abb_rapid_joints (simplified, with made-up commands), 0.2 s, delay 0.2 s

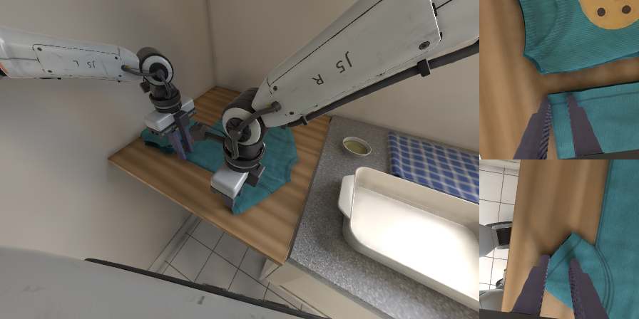R joints 139 -11 -130 106 -35 37 0, 343 73 21, 4 13 -99, 95 -30 0, 28. L joints 118 47 -125 100 -73 74 -63, 471 265 21, 0 0 -100, 95 -31 0, 24. Torso joints 336. Base. Head 12 49. Camera 147 16 403, 65 13 -75, 20 -98 0
T_ROB_R: MoveAbsJ [139.3,-10.7,-130.4,106.1,-35.4,36.6,0.3], v10, fine, tool0;
T_ROB_R: g_MoveTo 28.5;
T_ROB_L: MoveAbsJ [118.5,46.7,-125.2,100.3,-73.2,73.9,-62.8], v10, fine, tool0;
T_ROB_L: g_MoveTo 23.5;
Set_torso [336.2];
Set_base [0.0,0.0,0.0];
Set_head [11.6,48.7];

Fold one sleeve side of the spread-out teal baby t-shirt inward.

T_ROB_R: MoveAbsJ [138.9,-10.7,-130.5,106.1,-36.1,36.3,0.7], v10, fine, tool0;
T_ROB_L: MoveAbsJ [118.2,46.7,-125.3,100.3,-73.4,73.7,-62.8], v10, fine, tool0;
